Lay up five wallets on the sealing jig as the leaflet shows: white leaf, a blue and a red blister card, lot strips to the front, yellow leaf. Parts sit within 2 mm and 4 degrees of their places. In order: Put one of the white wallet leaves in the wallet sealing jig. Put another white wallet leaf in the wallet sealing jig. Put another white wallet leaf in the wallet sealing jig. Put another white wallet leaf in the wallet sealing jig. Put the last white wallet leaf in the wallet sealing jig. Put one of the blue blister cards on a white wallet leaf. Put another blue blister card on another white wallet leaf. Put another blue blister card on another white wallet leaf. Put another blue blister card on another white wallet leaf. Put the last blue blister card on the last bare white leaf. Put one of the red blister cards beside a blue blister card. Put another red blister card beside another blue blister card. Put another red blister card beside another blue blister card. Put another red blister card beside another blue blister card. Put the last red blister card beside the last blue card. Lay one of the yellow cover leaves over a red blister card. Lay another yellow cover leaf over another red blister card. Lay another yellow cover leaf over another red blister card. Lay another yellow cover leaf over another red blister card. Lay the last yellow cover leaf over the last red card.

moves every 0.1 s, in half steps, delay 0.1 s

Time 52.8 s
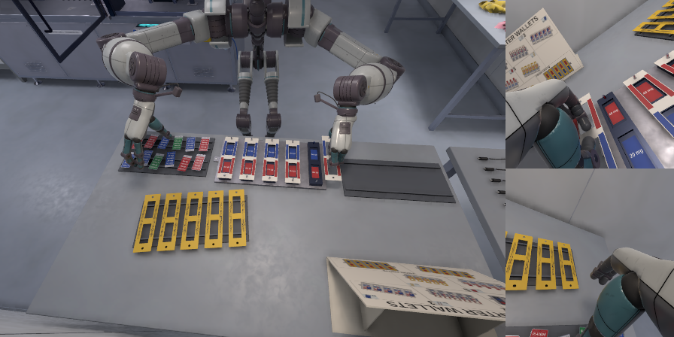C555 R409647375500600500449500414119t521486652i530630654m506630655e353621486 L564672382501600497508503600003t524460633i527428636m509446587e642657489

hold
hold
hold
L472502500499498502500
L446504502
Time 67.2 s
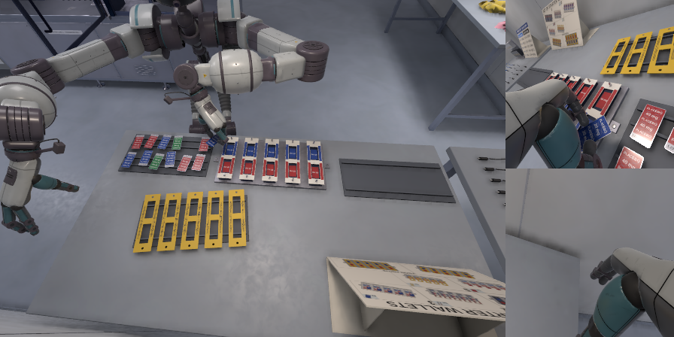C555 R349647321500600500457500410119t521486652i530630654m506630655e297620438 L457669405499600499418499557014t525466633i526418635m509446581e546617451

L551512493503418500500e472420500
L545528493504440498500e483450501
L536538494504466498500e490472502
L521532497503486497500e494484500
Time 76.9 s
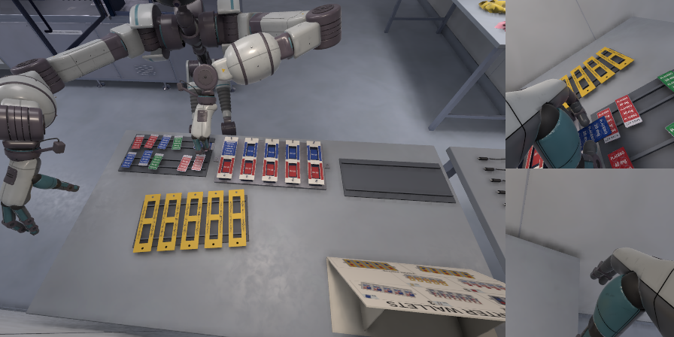C555 R349646321500600500457500410119t521486652i530630654m506630655e297620438 L448668396497600499497501600015t524467634i526419635m509445580e555595466

L570502510501416496500e476480485
L573502510503414497500e476482485
L575502511503414497500e479488485
L579502512503414497500e486496488
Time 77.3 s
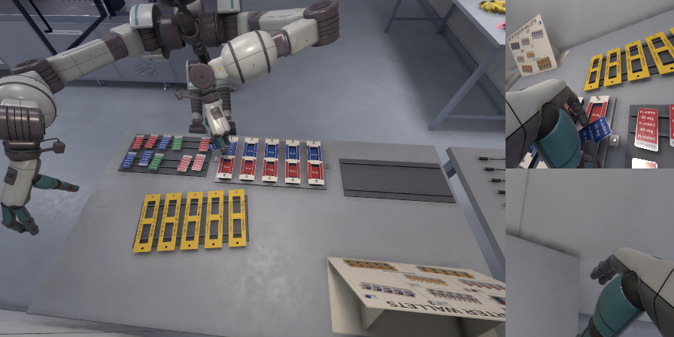C555 R349646321500600500457500410119t521486652i530630654m506630655e297620438 L462668398497600498442500582015t524467634i526419635m509445580e552591465

L583502513504416495500e487486494
L592508512504414495500e496492499
L592518512504420495500e502500501
L572538511503444497500
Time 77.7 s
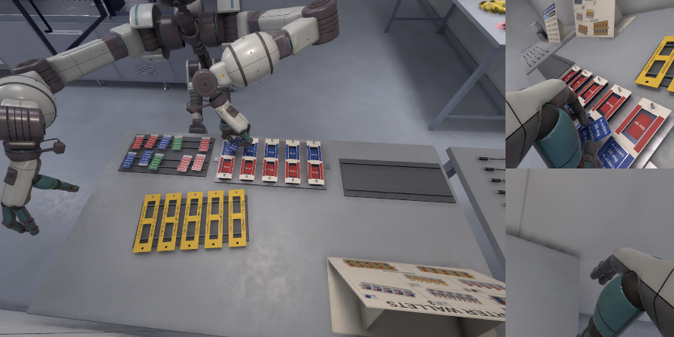C555 R349647321500600500457500410119t521486652i530630654m506630655e297620438 L479668400499600497407500536015t524467634i526419635m509445580e552590465

L543550508503470497500
L520538504
hold
L499500502501500498500
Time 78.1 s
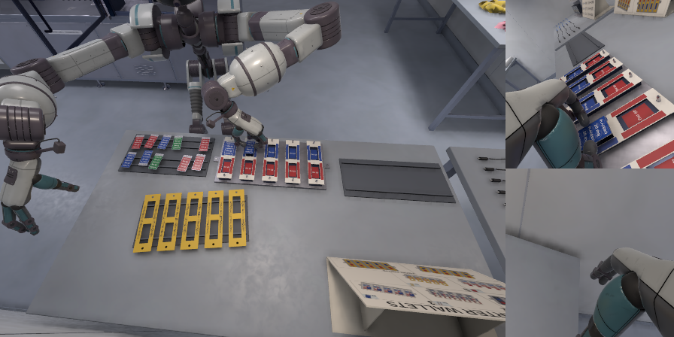C555 R349647321500600500457500410119t521486652i530630654m506630655e297620438 L490676401500600498400500509015t524467634i526419635m509445580e554594465

hold
hold
hold
L501506498506498502500
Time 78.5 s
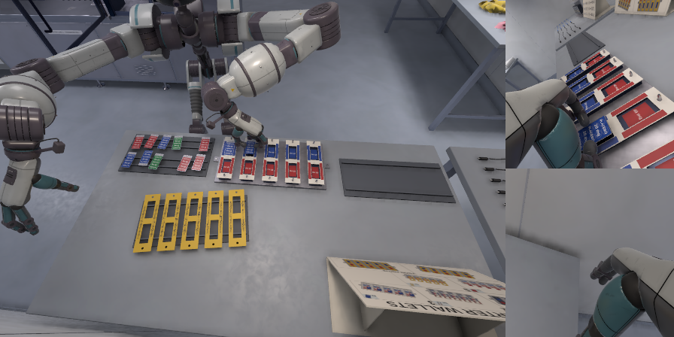C555 R349646321500600500457500410119t521486652i530630654m506630655e297620438 L489676402501600498400501509015t524467634i526419635m509445580e554594465

L501510498510494503500
L501512498
L498512499
L500510500
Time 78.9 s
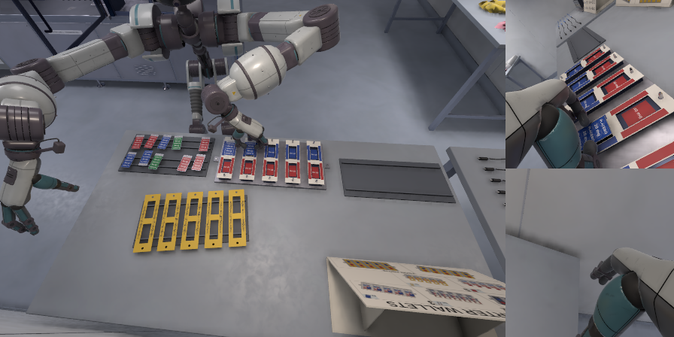C555 R349646321500600500457500410119t521486652i530630654m506630655e297620438 L490678402499600502400499507015t524467634i526419635m509445580e553595464

L500506500t501497499i500503499
Lt500499500i500501500
Lt500501500i500499500
hold
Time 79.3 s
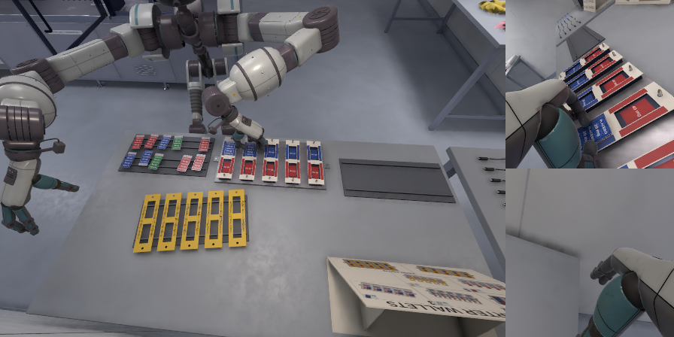C555 R349646321500600500457500410119t521486652i530630654m506630655e297620438 L490679402499600503400499507015t524467634i526419636m509445580e553596463

Lt500501500i500498500
Lt500502500
Lt500504500i499496500m500500502
Lt500504500i499495500m500501506
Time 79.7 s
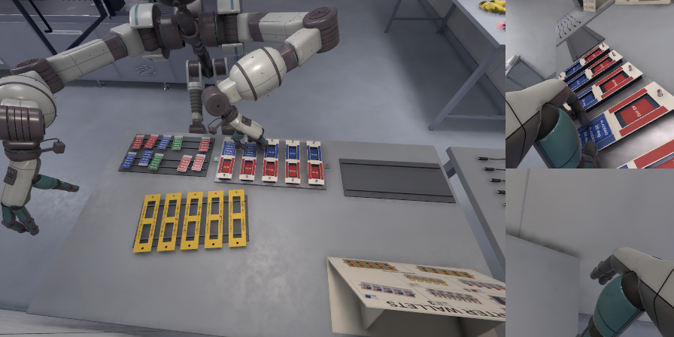C555 R349646321500600500457500410119t521486652i530630654m506630655e297620438 L489679402499600502400499507017t524468634i526417636m509445580e553596463

Lt500502500m500501509
Lm500501508
Lm500500506
hold
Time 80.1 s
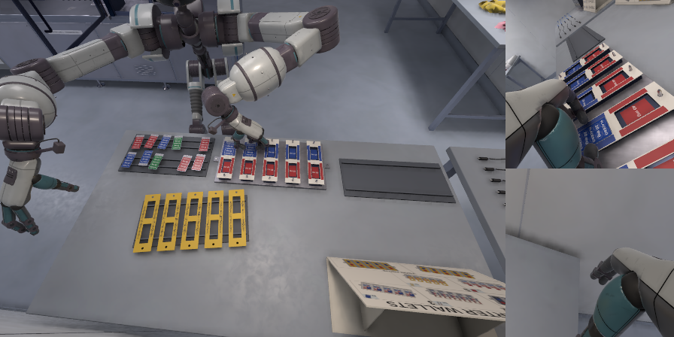C555 R349646321500600500457500410119t521486652i530630654m506630655e297620438 L489679402499600502400499507022t524472634i525412636m509446589e553596463

hold
L496476502t500498500i500501500m500500501
L485454503500506500500e493474505
L455444507500532500500e486462504
